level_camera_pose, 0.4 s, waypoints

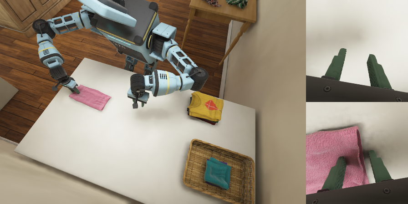R -526 954 573, 9 100 -4, -91 10 40, 43. L -45 793 403, 0 100 -1, -94 0 35, 40. Base. Camera 969, 4 88 46, 100 -5 0
R369738393509600496409510540043 L489698351500600499406500535040 B500500500

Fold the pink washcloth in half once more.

R369739393511599496409511540029
